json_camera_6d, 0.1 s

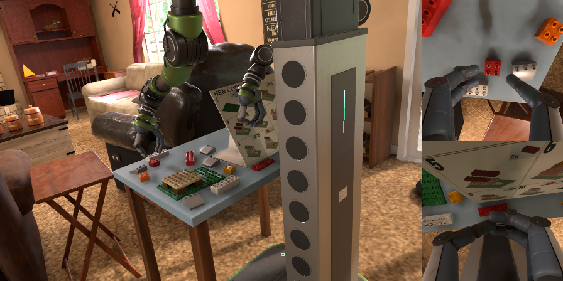R 144 -47 1072, 12 93 33, 78 -30 55, 0, tips 0 -3 128, 12 3 130, -12 3 130. L -230 42 1192, 13 94 33, -72 32 -62, 43, tips 0 31 145, 12 -29 146, -12 -30 146. Base. Camera 462, -13 -94 -33
{"right": {"position": [0.144, -0.047, 1.072], "rotation": [-0.610, -0.196, 0.768, 0.783, -0.296, 0.547], "gripper": 0.000, "thumb": [0.000, -0.003, 0.128], "index": [0.012, 0.003, 0.130], "middle": [-0.012, 0.003, 0.130]}, "left": {"position": [-0.230, 0.042, 1.192], "rotation": [0.684, 0.154, -0.713, -0.717, 0.317, -0.620], "gripper": 0.043, "thumb": [0.000, 0.031, 0.145], "index": [0.012, -0.029, 0.146], "middle": [-0.012, -0.030, 0.146]}, "base": [0.000, 0.000, 0.000]}

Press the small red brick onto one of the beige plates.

{"right": {"position": [0.144, -0.047, 1.072], "rotation": [-0.610, -0.196, 0.768, 0.783, -0.296, 0.547], "gripper": 0.000, "thumb": [0.000, 0.000, 0.127], "index": [0.012, 0.000, 0.128], "middle": [-0.012, 0.001, 0.128]}, "left": {"position": [-0.228, 0.053, 1.196], "rotation": [0.691, 0.150, -0.708, -0.711, 0.318, -0.627], "gripper": 0.044, "thumb": [0.000, 0.031, 0.145], "index": [0.012, -0.030, 0.146], "middle": [-0.012, -0.030, 0.146]}, "base": [0.000, 0.000, 0.000]}
